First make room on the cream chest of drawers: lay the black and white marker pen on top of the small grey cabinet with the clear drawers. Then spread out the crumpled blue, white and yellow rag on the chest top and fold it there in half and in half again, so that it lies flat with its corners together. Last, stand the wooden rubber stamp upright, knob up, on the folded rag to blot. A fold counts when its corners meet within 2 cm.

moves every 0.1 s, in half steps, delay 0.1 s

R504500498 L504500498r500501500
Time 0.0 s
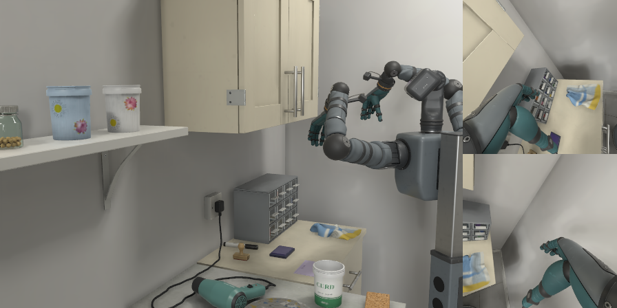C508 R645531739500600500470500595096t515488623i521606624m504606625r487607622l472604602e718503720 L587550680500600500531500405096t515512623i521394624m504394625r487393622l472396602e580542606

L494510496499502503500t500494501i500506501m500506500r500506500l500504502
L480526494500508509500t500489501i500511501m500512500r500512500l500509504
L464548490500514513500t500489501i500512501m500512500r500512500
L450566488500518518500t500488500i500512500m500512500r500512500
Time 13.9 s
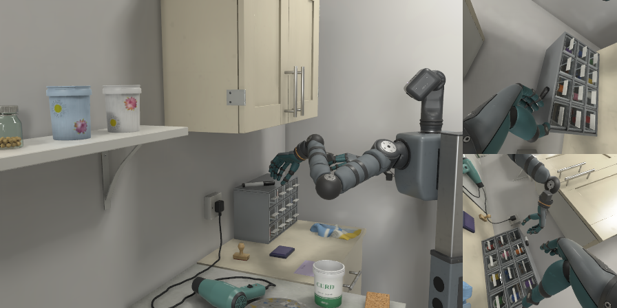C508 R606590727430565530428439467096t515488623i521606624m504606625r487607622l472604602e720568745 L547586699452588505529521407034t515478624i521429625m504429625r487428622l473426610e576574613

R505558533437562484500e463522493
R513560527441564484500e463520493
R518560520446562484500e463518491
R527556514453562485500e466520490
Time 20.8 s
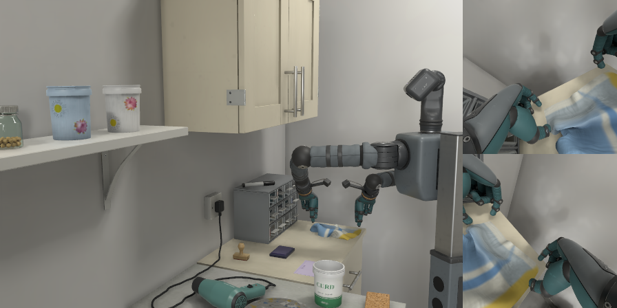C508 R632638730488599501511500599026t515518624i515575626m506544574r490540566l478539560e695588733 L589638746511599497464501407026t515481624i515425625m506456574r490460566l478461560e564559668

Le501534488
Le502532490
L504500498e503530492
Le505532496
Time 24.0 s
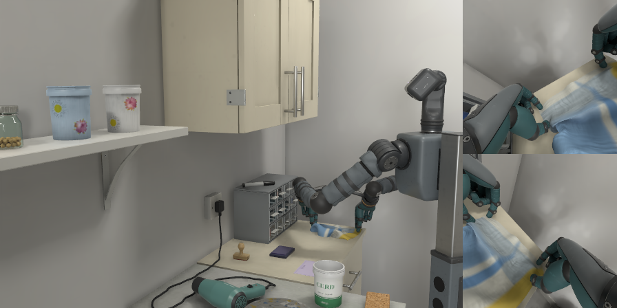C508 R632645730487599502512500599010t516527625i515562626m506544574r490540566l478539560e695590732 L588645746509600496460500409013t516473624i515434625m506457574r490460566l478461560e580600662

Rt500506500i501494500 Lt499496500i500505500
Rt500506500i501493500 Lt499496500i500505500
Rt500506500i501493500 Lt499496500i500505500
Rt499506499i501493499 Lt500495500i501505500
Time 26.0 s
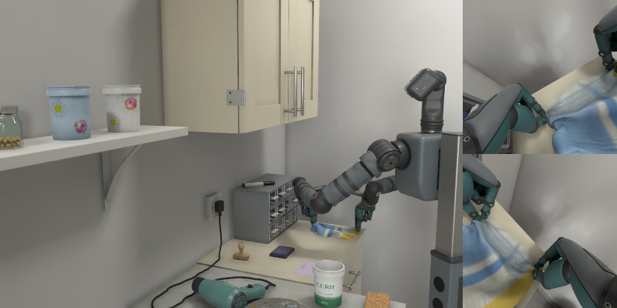C508 R631645730487599502512500599000t516536624i517551625m506544564r490541557l479540552e695590732 L588645746509600496460500409000t516463625i517449625m506456568r490460560l479461555e580600663

R504506500499500498500r499501499 L504508494m500500497l500499498
R502486495494500501500r499501499 L501490488497502504500m500500497r500499498l500499498
R499464489487500504500r499501499l500501500 L498466483496504506500m500499498r500499498
R496442482481498507500 L497440479496506511500l500499499
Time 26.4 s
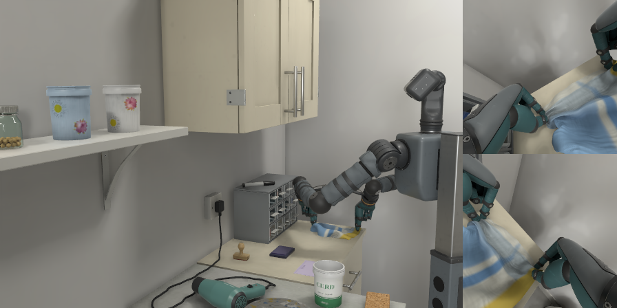C508 R631643730486599498512504599000t516536624i517551626m506545563r490542556l478541551e696590732 L588644745507600494459498409000t516463625i517449625m506456564r490459558l479460552e579600662

R492430475479498508500r500501500e499476512 L494428474496506511500m500499499r499499499l500499499
R485428465479498508500e486464513 L488426466496506511500r499499499
R478430455479498508500e474446515 L483428455494508512500l500499499
R473432444479498508500e463434511 L478432444494508510500r500499499
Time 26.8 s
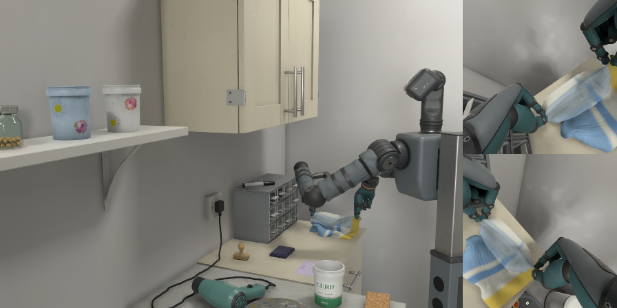C508 R628629723481597483510520598000t516536624i517551626m506545563r490543556l478542551e695585735 L585628739499600492455492411000t516463625i517449625m506455563r490458556l478459551e574593659

R469434435481498507500e455428504 L473432435495506509500
R468436429483498506500e452424497 L472434432495504509500r500499500
R468436429481498507500e456422492 L472434432495506509500
R469436431480498505500e460422486 L472436432495506509500
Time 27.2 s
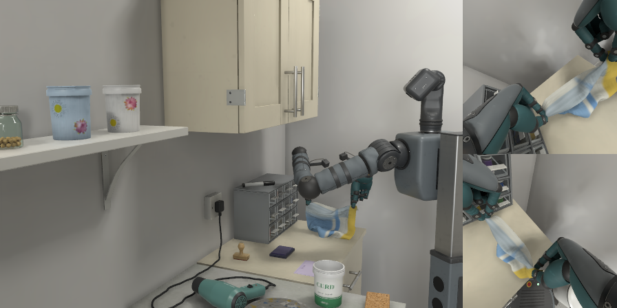C508 R620614708476592469507533594000t516536624i517551625m506545563r490543556l478542551e686569736 L578614725491599489452486414000t516463625i517450625m506455563r490457556l478458551e568583650

R469436431480500505500e462422481 L472438432495506509500e487440446
R470440432481500507500e466422476 L472438432495506509500e494446450
R471444436483498506500e474426473 L474442437495506507500e501476464
R478454449487498504500e482440476 L480452450496504506500
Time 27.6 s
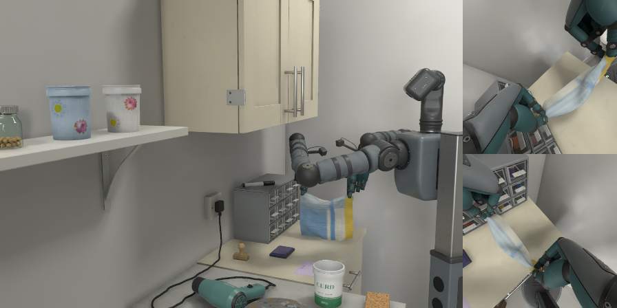C508 R612600693472586457505546589000t516536624i517551625m506545563r490543556l478542551e678552733 L570600710483598487449480416000t516463625i517450625m506455563r490457556l478458551e564570638

R485468465491498504500e489460481 L487468464497502504500
R494484483e492480488 L495484480
R500494496498500501500
hold
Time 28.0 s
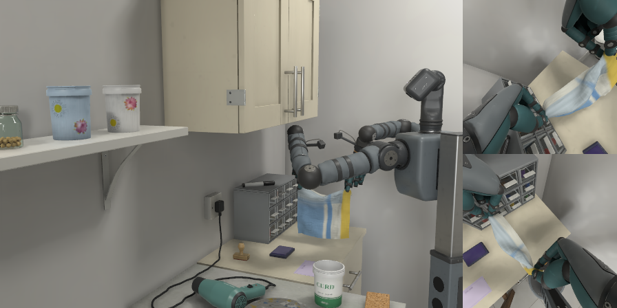C508 R609594687471583452503551586000t516536624i517551625m506545563r490543556l478542551e675542728 L567594704481597486448478418000t516463625i517450625m506455563r490457556l478458551e565571635

hold
hold
hold
R504502498
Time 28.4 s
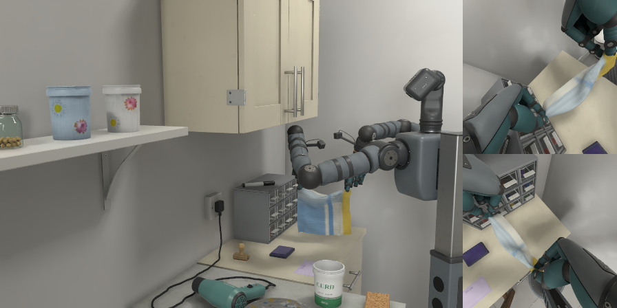C508 R609594687471583452503551586000t516536624i517551625m506545563r490543556l478542551e675542728 L567594704481597485448477418000t516463625i517450625m506455563r490457556l478458551e565571635

hold
hold
hold
hold
